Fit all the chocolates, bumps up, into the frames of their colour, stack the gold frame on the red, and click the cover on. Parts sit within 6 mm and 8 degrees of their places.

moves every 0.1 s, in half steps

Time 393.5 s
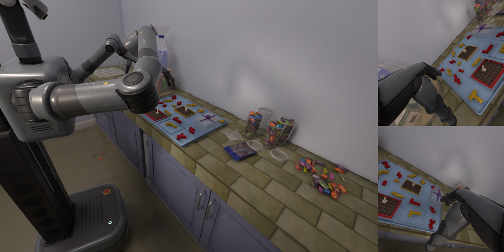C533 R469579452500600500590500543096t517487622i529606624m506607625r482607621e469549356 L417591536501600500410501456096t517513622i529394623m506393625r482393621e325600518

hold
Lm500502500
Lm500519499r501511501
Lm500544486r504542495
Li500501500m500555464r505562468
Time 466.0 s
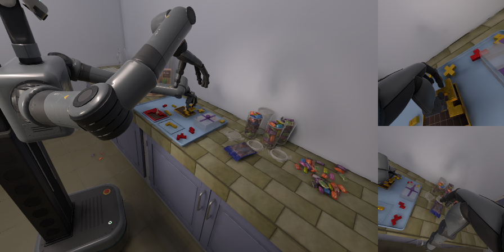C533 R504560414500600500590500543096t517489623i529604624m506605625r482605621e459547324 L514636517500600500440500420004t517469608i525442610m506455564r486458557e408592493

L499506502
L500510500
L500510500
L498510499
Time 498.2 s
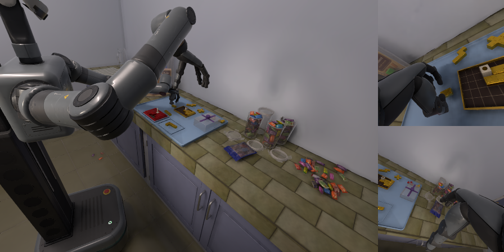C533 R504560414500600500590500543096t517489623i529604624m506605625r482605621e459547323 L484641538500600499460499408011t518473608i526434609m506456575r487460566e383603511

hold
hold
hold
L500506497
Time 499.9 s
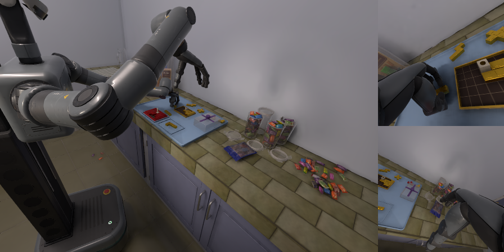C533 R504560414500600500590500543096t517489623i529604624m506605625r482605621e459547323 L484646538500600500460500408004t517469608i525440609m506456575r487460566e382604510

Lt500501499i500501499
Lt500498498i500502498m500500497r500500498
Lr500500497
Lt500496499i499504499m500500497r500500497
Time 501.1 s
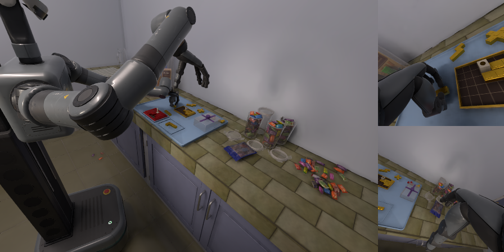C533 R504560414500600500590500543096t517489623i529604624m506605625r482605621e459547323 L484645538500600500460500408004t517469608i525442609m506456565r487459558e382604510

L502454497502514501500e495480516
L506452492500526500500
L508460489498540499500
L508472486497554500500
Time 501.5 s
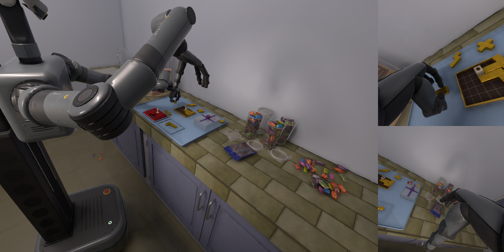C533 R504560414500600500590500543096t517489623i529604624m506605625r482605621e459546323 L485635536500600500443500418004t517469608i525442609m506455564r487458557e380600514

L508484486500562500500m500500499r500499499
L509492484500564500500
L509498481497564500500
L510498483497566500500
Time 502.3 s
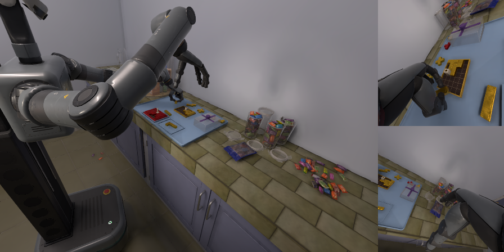C533 R504560414500600500590500543096t517489623i529604624m506605625r482605621e459546323 L489633529500600500400500502004t517469608i525442609m506455563r486457557e376594519

L510502483500566500500
L510506483500564500500
L509512484500556500500
L507520488500546500500
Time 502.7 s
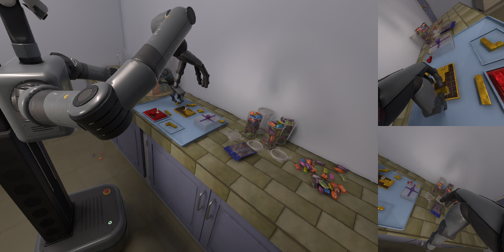C533 R504560414500600500590500543096t517489623i529604624m506605625r482605621e459546323 L491634526500600500410500543004t517469608i525442609m506455563r486457557e385591516

L503528492500530500500
L501530496500514500500
L498520499
hold
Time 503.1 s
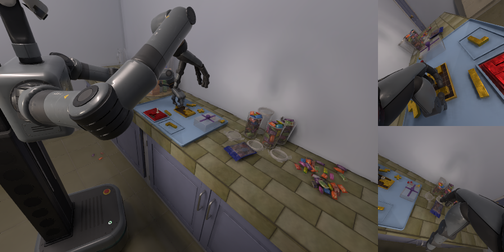C533 R504560414500600500590500543096t517489623i529604624m506605625r482605621e459546323 L492639524500600500420500559004t517469608i525442609m506455563r486457557e390591513

L499500502500500500500
hold
hold
hold
L500502497
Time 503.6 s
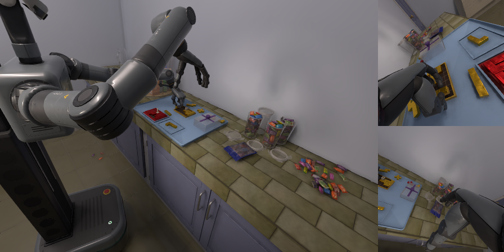C533 R504560414500600500590500543096t517489623i529604624m506605625r482605621e459546323 L492640524500600500420500559004t517469608i525442609m506455563r486457557e390591513

L500504497
L500508500
L500510500
L500512500
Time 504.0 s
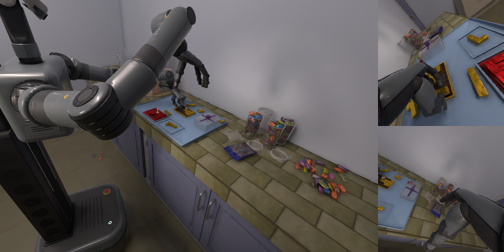C533 R504560414500600500590500543096t517489623i529604624m506605625r482605621e459546323 L492641524500600500419500559004t517469608i525442609m506455563r486457557e390591512

L499510502
L494508501
L492506501
L494506501
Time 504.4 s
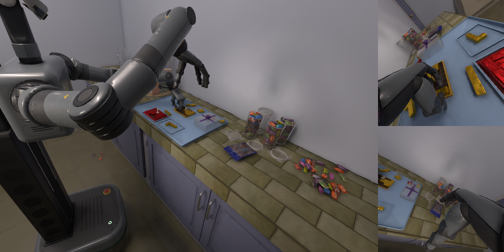C533 R504560414500600500590500543096t517489623i529604624m506605625r482605621e459546323 L491643524500600500420500559004t517469608i525442609m506455563r486457557e389592513

L497506500
hold
hold
hold
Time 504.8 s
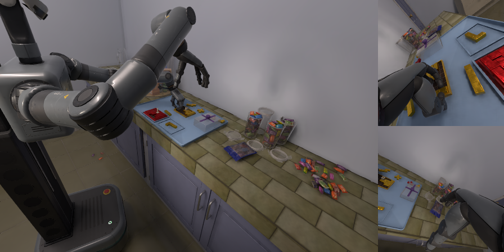C533 R504560414500600500590500543096t517489623i529604624m506605625r482605621e459546323 L491644524500600500419500559004t517469608i525442609m506455563r486457557e389593512

Lt502495498i500506496
Lt501498500i500502499
Lt500501500i500499500
Lt500501500
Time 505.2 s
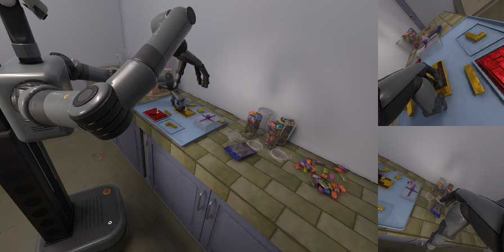C533 R504560414500600500590500543096t517489623i529604624m506605625r482605621e459546323 L491644524500600500420500559005t517470608i525442609m506455563r486457557e389593512

Lt500502499i500497500
Lt500504500i501494500m500500502r500501501
Lt500502500m500501506r500501505
Lt501500500m500502507
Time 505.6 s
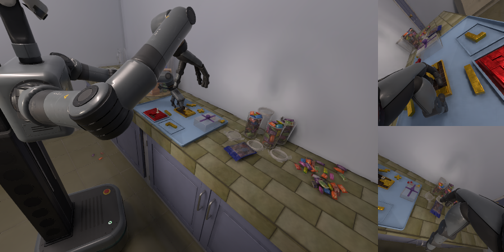C533 R504560414500600500590500543096t517489623i529604624m506605625r482605621e459546323 L491644524500600500419500559010t517473608i525437609m506456566r487458558e389593512

Lt500499500m500501507r500501505
Lt500499500m500500505r500501505
L500498500m500499504r500501504
L500482500r500501503
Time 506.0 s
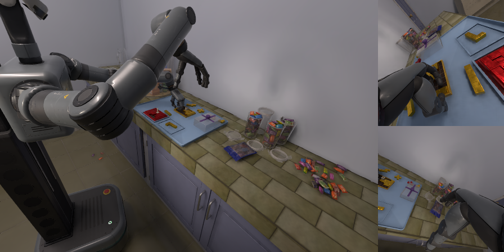C533 R504560414500600500590500543096t517489623i529604624m506605625r482605621e459546323 L491644524500600500419500559009t517472608i526436609m506456574r487459565e389593513

L496464502500498500500
L482448511500490500500e467486528
L464440523500480500500t500502500i500498500
L439442540500468500500
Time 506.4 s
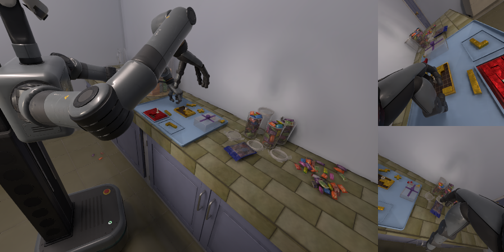C533 R504560414500600500590500543096t517489623i529604624m506605625r482605621e459547323 L485632528500600501413500550010t517472608i526435609m506456575r487460566e382590518

L418452552499458502500
L406460558497450500500
L405468559498450499500
L414478554500454500500
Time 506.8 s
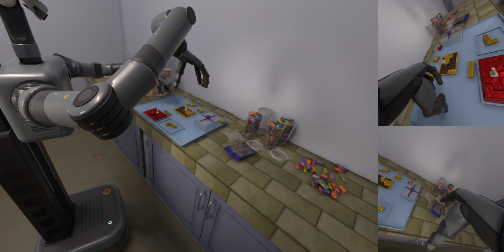C533 R504560414500600500590500543096t517489623i529604624m506605625r482605621e459547324 L465624541501600500401501516012t517473608i526434609m506456575r487460566e357588526

L430484545499462502500
L452492532499474502500
L473502517500486500500
L488506506500494500500
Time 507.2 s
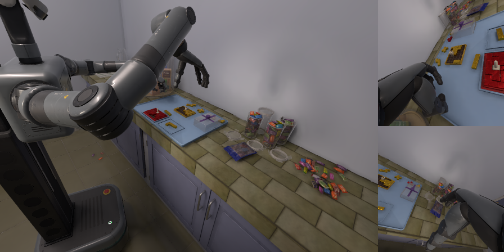C533 R504560414500600500590500543096t517489623i529604624m506605625r482605621e459547324 L455623547501600500400501498012t517473608i526434609m506456575r487460566e344585528

hold
hold
hold
B507500493
B521500480
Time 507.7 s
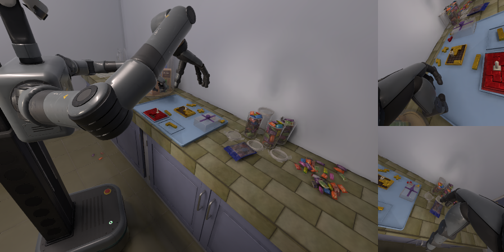C533 R505559413501600501591499542096t517489623i529604624m506605625r482605621e460547323 L458623546501600500400501499012t517473608i526434609m506456575r487460566e346585528

L506502502 B536499464
R514508500 L513506499 B547498452
B554497445
R503502495 L504500498 B556497445
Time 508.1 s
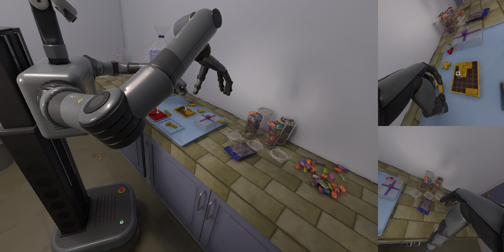C533 R524560401500600500595500530096t517489623i529604624m506605625r482605621e466547317 L494624539500600500401500512012t517473608i526434609m506456575r487460566e381585535

B552497449
B544498458
B533499470
B518499485
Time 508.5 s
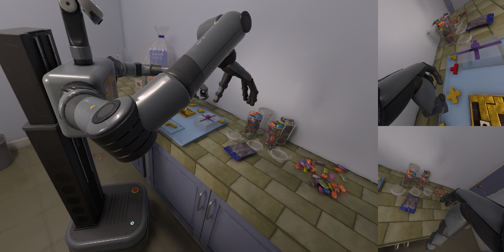C533 R542561384500600501599500517096t517489623i529604624m506605625r482605621e472547310 L532624525500600500403500526012t517473608i526434609m506456575r487460566e418585538

R492494504 L490496503
hold
hold
hold
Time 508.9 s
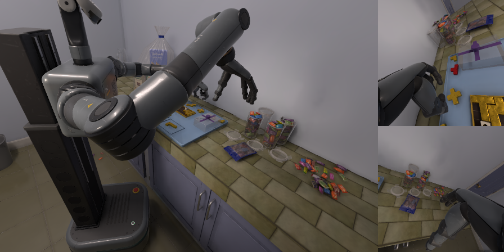C533 R541560385501600500599499517096t517489623i529604624m506605625r482605621e473547310 L531623526501600500403501526012t517473608i526434609m506456575r487460566e419585538

hold
hold
hold
hold
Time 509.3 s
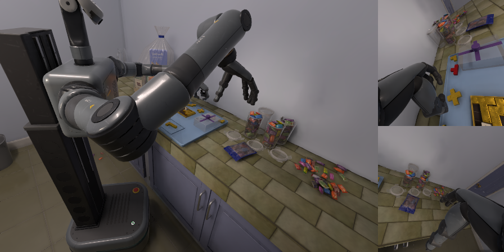C533 R541560384500600500599500517096t517489623i529604624m506605625r482605621e473547310 L531623526500600500403500526012t517473608i526434609m506456575r487460566e419585538

hold
R502502501
R500500500 L501502498
L501506496
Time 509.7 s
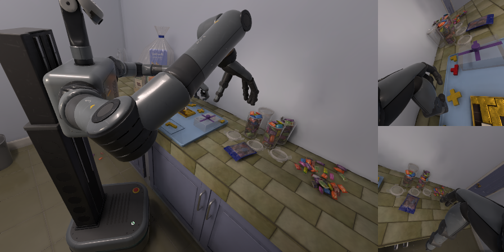C533 R541560384500600500599500517096t517489623i529604624m506605625r482605621e473547310 L532624525500600500403500526012t517473608i526434609m506456575r487460566e419585538

L501520492
L503540486
L505558485
L505568487
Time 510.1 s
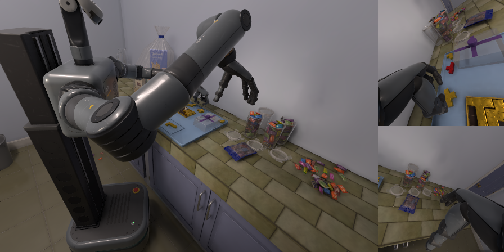C533 R541560384500600500599500517096t517489623i529604624m506605625r482605621e473547310 L532633523500600500403500526012t517473608i526434609m506456575r487460566e420589537

L502562490
L499546496
L501526498
L501510498
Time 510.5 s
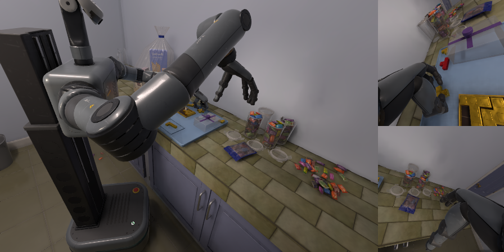C533 R541560384500600500599500517096t517489623i529604624m506605625r482605621e473547310 L533642522500600500403500526012t517473608i526434609m506456575r487460566e420593535

hold
hold
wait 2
L499504502502498501500
L497510501
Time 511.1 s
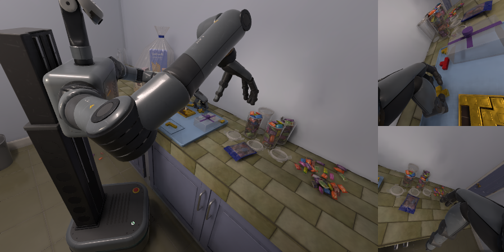C533 R541560384500600500599500517096t517489623i529604624m506605625r482605621e473547310 L533642522500600500403500525012t517473608i526434609m506456575r487460566e420593535

L498514499
L500514500
L500510500
L500506500
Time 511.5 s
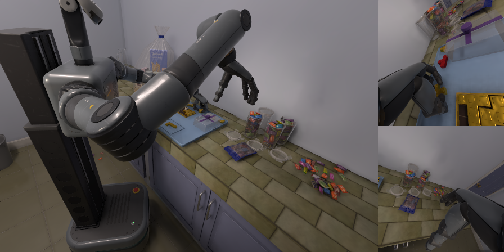C533 R541560384500600500599500517096t517489623i529604624m506605625r482605621e473547310 L533645522500600500403500525012t517473608i526434609m506456575r487460566e420595534

hold
hold
Lt500497500i500503500
Lt500495500i499505500
Li499505500
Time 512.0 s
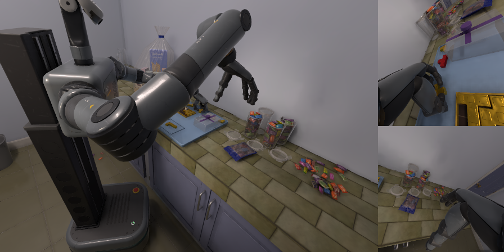C533 R541560384500600500599500517096t517489623i529604624m506605625r482605621e473547310 L533646522500600500403500525008t517471608i525436609m506456575r487460566e420595534

L498500499i499505500
Li499505500
L500500500t500501500i500503500
Lt501500499i500502498
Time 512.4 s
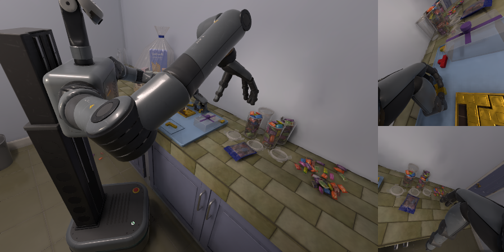C533 R541560384500600500599500517096t517489623i529604624m506605625r482605621e473547310 L533646522500600500403500525004t517469608i525441610m506456575r487460566e420595534

Lt501498498i500503497m500500497r500500498
Lt501496499i500504498r500500497
Lt500496499m500500497r500500497
Lt500495499i499505499m500500497r500500497
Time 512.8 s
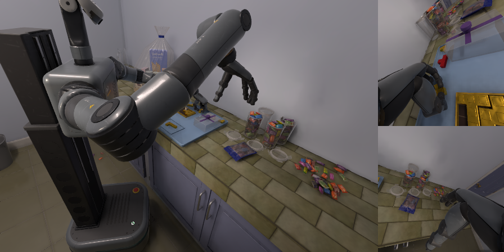C533 R541560384500600500599500517096t517489623i529604624m506605625r482605621e473547310 L533646522500600500403500525004t517469607i525442609m506456572r487460564e420595534

Li499506498m500500497r500500497
Lt501494498m500500497
Lt501493497i500507496m500500497r500499498
hold
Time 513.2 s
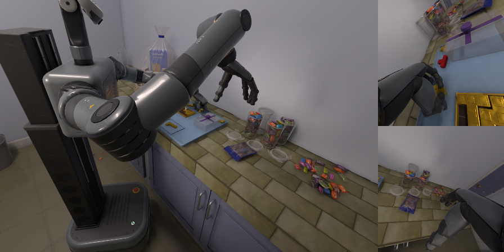C533 R541560384500600500599500517096t517489623i529604624m506605625r482605621e473547310 L533645522500600500403500525004t517469608i525442609m506456567r487459560e420595534

L500498500t501491497i499508496m500500497r500499498
L500480500
L500456500m500499498r500499498
L498432499
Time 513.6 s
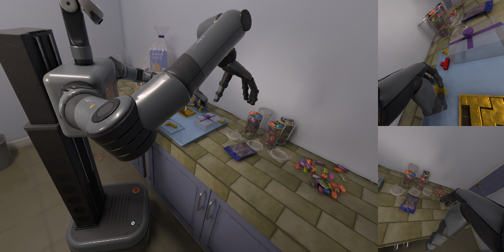C533 R541560385500600500599500517096t517489623i529604624m506605625r482605621e473547310 L532641522500600501403500525003t517469608i525442610m506456565r487458558e420593535

L494420500498502499500
L474440501498510499500
R500500500 L447468504500516500500
L416488508499524502500m500500499r500499499
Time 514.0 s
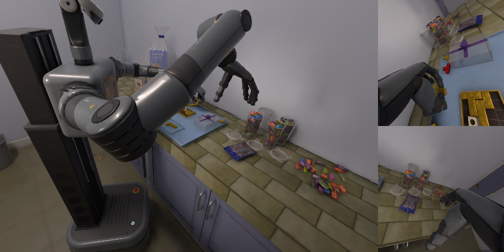C533 R541560384500600500599500517096t517489623i529604624m506605625r482605621e473547310 L526629522500600500405500531004t517469608i525442610m506455564r487458558e414586538

L393496508499532502500
L385498507499536502500
L390500504499534502500
L418510504499526502500
